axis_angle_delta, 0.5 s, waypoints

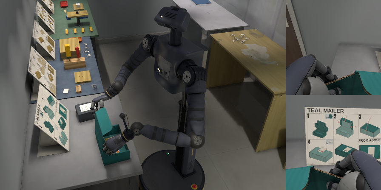R 516 -145 181, 41 41 -82, 79 -60 9, 0, tips 15 40 124, 21 52 125, 5 55 125, -13 57 122, -27 51 110. L 565 149 180, 25 -52 -82, -95 -28 -11, 0, tips 15 -37 124, 21 -50 125, 4 -52 125, -13 -54 122, -28 -49 109. Base. Camera 889 1215 1327, -37 -72 -59, -89 47 -1

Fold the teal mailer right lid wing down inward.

right position: -1.4 1.9 -0.2; rotation: 0.12 -0.01 -0.99 20.5; thumb: 0.2 1.4 -0.5; index: -0.1 -0.7 -0.3; middle: 0.0 -0.5 -0.2; ring: 0.0 -0.4 -0.1; little: 0.0 0.1 0.0
left position: -1.8 -1.3 -0.2; rotation: -0.11 0.06 0.99 21.9; thumb: 0.2 -1.1 -0.4; index: -0.1 0.8 -0.3; middle: 0.0 0.3 -0.1; ring: 0.1 0.3 -0.1; little: 0.0 0.0 0.0
base: 0.0 0.0 0.0
